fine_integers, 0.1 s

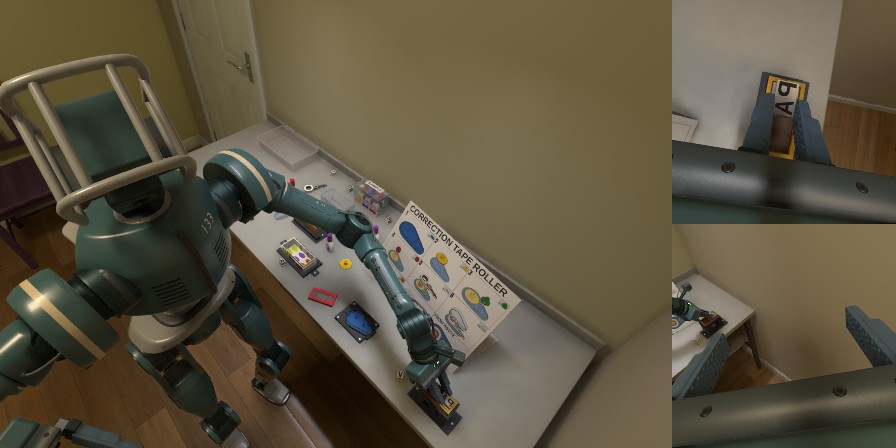R 398 -308 553, 83 38 -40, 49 -85 22, 110. L 653 191 98, 58 -14 -80, -24 -97 0, 19. Base. Camera 617 -203 1020, -39 56 -73, 82 57 0
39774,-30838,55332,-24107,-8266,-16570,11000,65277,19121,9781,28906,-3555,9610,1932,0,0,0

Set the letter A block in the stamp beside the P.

39773,-30837,55327,-24106,-8266,-16570,11000,65294,19114,9779,28905,-3556,9616,3432,-13,-12,2
